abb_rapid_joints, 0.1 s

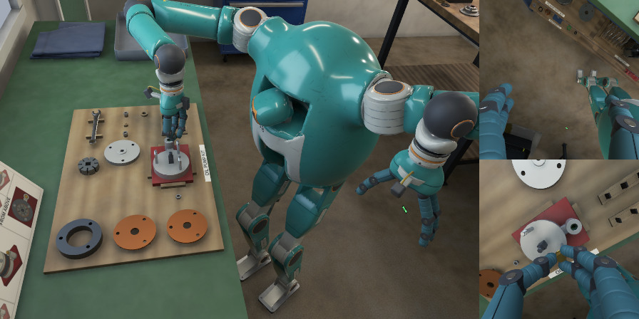R joints 83 70 -61 130 95 -91 -131, 352 -185 124, 1 0 -100, -87 -50 -1, 1, tips 0 -11 145, 12 10 147, -12 6 146. L joints 95 128 -61 134 -57 96 -59, 233 399 265, 1 0 -100, 0 -100 0, 126, tips 0 75 145, 12 -74 147, -12 -74 147. Torso joints 471. Base. Camera 787 512 822, -51 -50 -69, -75 66 7
T_ROB_R: MoveAbsJ [83.5,70.0,-61.3,129.9,94.6,-91.1,-131.5], vmax, fine, tool0;
T_ROB_R: g_MoveTo 1.2;
T_ROB_R: Set_thumb [0.0,-10.6,145.2];
T_ROB_R: Set_index [11.5,9.5,146.6];
T_ROB_R: Set_middle [-11.5,6.0,145.8];
T_ROB_L: MoveAbsJ [94.7,128.4,-61.0,133.5,-57.4,96.2,-58.6], vmax, fine, tool0;
T_ROB_L: g_MoveTo 126.1;
T_ROB_L: Set_thumb [0.0,75.1,145.4];
T_ROB_L: Set_index [11.5,-74.0,146.5];
T_ROB_L: Set_middle [-11.5,-74.0,146.5];
Set_torso [471.4];
Set_base [0.0,0.0,0.0];

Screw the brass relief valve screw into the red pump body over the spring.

T_ROB_R: MoveAbsJ [79.6,77.0,-60.0,131.4,94.7,-89.6,-146.8], vmax, fine, tool0;
T_ROB_R: g_MoveTo 0.0;
T_ROB_R: Set_thumb [0.0,-3.7,142.4];
T_ROB_R: Set_index [11.5,3.4,144.6];
T_ROB_R: Set_middle [-11.5,2.7,144.7];
T_ROB_L: MoveAbsJ [94.7,128.3,-61.0,133.5,-57.4,96.3,-58.6], vmax, fine, tool0;
Set_base [0.0,-0.1,0.0];
